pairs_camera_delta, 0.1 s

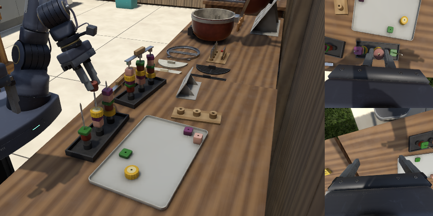R -373 28 658, 0 84 54, 48 -47 74, 110. L -213 -75 915, 40 84 36, -35 51 -79, 28. Base. Camera 627, 0 -84 -54

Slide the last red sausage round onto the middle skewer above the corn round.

R: position x=+0 y=+0 z=+0 rotation rx=-0.1 ry=+0.0 rz=-0.1 | L: position x=+0 y=+3 z=+2 grip=-2 | base forward=+0 left=+0 turn_left=+0.0
